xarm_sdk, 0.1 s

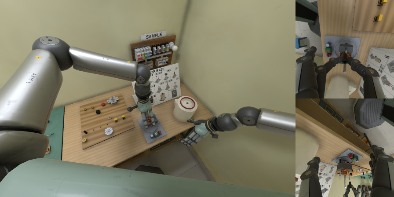R 400 -207 947, 11 46 -88, -97 25 1, 126, tips 0 -75 145, 23 74 147, 0 74 147, -23 74 146. L 455 64 998, -4 -2 -100, 86 51 -5, 8, tips 0 14 144, 23 -79 145, 0 -11 146, -23 -84 143. Base. Head 7 51. Camera 130 7 1570, 62 7 -78, 11 -99 0
right.set_servo_cartesian([399.5, -207.2, 947.0, 179.6, 28.3, -104.7])
right.set_gripper_position(850)
right.move_thumb(0.0, -75.5, 144.7)
right.move_index(23.0, 73.9, 146.6)
right.move_middle(0.0, 73.7, 146.6)
right.move_ring(-23.0, 74.1, 146.3)
left.set_servo_cartesian([455.2, 63.9, 998.5, -177.2, 0.0, 120.9])
left.set_gripper_position(55)
left.move_thumb(0.0, 14.4, 144.2)
left.move_index(23.0, -78.6, 145.3)
left.move_middle(0.0, -11.4, 145.8)
left.move_ring(-23.0, -83.6, 143.4)
base.move(0.0, 0.0, 0.0)
head.move(6.6, 51.0)

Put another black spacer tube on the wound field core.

right.set_servo_cartesian([399.7, -207.3, 946.9, 179.6, 28.2, -104.7])
right.move_thumb(0.0, -75.9, 144.5)
right.move_index(23.0, 74.4, 146.7)
right.move_middle(0.0, 74.5, 146.3)
right.move_ring(-23.0, 73.6, 146.2)
left.set_servo_cartesian([457.2, 64.0, 994.7, -177.1, -0.6, 120.9])
left.set_gripper_position(0)
left.move_thumb(0.0, 6.3, 140.9)
left.move_index(23.0, -78.9, 145.0)
left.move_middle(0.0, 0.4, 140.9)
left.move_ring(-23.0, -89.1, 139.6)
